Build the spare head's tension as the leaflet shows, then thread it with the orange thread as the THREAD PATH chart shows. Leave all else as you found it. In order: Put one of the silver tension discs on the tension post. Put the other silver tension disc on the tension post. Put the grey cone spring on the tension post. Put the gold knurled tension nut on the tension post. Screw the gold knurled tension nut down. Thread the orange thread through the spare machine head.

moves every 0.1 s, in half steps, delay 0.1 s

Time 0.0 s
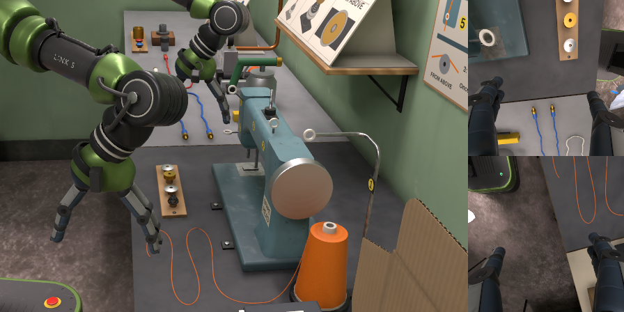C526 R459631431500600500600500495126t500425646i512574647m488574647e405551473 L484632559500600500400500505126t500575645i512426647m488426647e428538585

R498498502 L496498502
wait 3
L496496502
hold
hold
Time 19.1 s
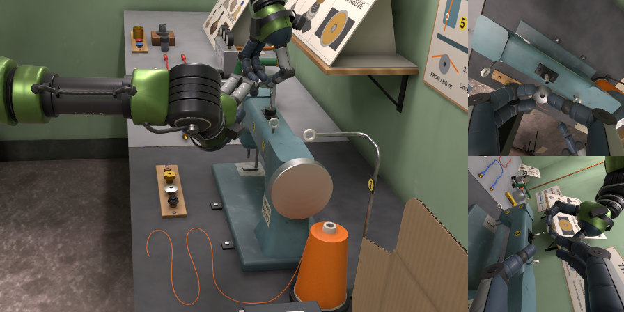C526 R509595484540505591521402496029t500476645i512523646m488523646e404567430 L520596508500600501559501419014t500510629i512479631m488479631e424549532

L507500507
L507500507
L507500507
L507500509
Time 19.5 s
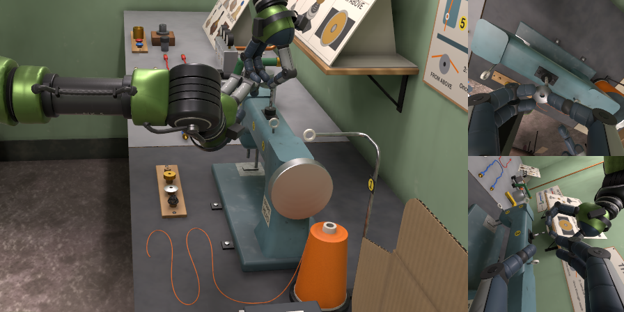C526 R509595484540505591521402496029t500476645i512523646m488523646e404567430 L521596509500600501559501419014t500510629i512479631m488479631e425548532

L507500509
L507502507
L503502506
L500504504
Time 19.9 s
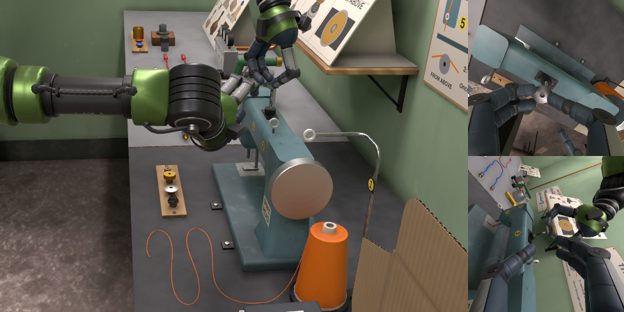C526 R509595484540505591521402496029t500476645i512523646m488523646e404567430 L523597510500600501559501419014t500510629i512479631m488479631e427547533

L498504502
L498508500
L498510500
L496512500
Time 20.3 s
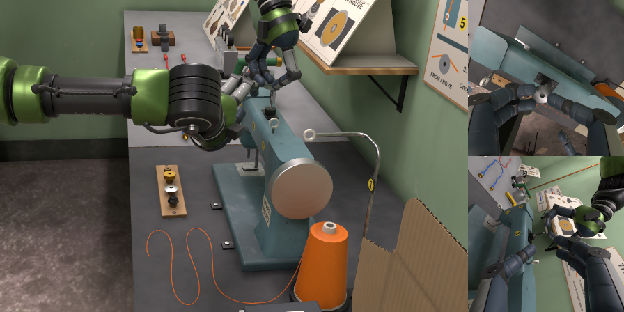C526 R509595484540505591521402496029t500476645i512523646m488523646e404567430 L523598510500600501559500419014t500510629i512478631m488479631e427547533

L498498500
hold
hold
hold
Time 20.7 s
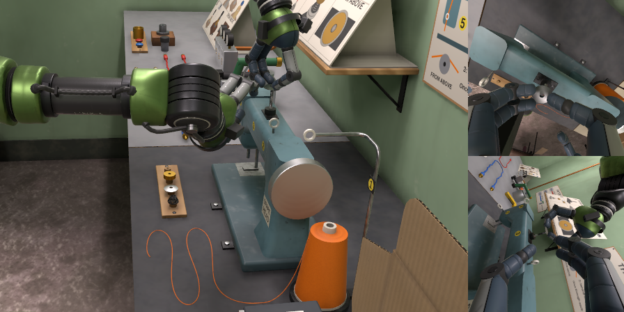C526 R509595484540505591521402496029t500476645i512523646m488523646e404567430 L523598510500600501559501419014t500510629i512478631m488479631e427546533

hold
hold
hold
L496498500496500500500
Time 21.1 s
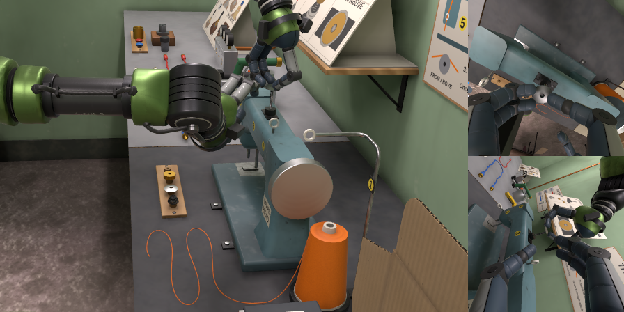C526 R509595484540505591521402496029t500476645i512523646m488523646e404567430 L523598510500600501559501419014t500510629i512478631m488479631e427547533

L496496497492500499500
L496494497488500500500
L497492494488500500500
L498492496490500499500
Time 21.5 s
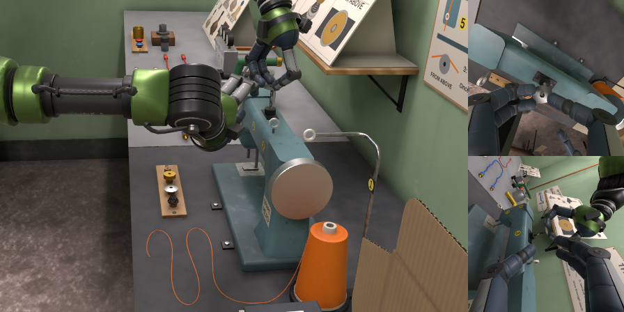C526 R509595484540505591521402496029t500476645i512523646m488523646e404567430 L523597509500600495559496419014t500510629i512478631m488479631e426547533

L498496496
L498502498
L496508499
L496510500
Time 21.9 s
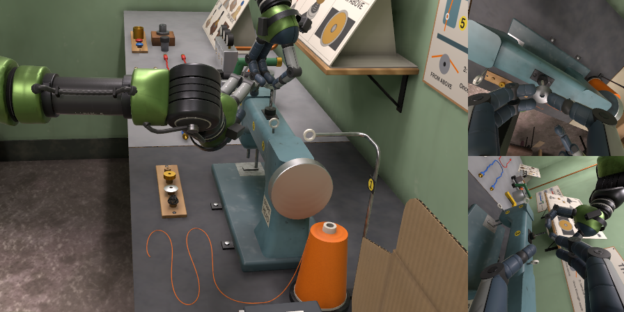C526 R509595484540505591521402496029t500476645i512523646m488523646e404567430 L523597509500600492559494419014t500510629i512478631m488479631e426547534

L496512500
L496514500
L496498500
hold
